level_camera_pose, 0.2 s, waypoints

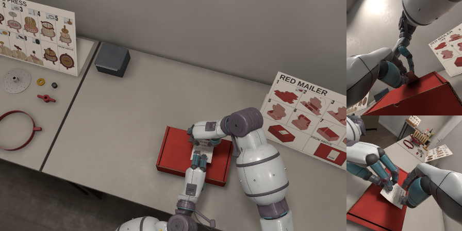R 73 1255 408, -1 100 0, -97 0 25, 28, tips 22 34 153, 30 82 155, 6 82 154. L 61 1262 345, 19 55 81, -7 84 -54, 0, tips 22 -49 152, 30 -65 154, 6 -67 154. Base. Camera 2194, -3 92 38, 100 3 0
R518814352499600500403500525028t500500500i500500500m500500500 L515816336519555581493584446000t500500500i500500500m500500500 B500500500

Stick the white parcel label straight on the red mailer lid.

R517816351499600500403499525028 L515818335519556580493583444000t501494498i499506497m500502499
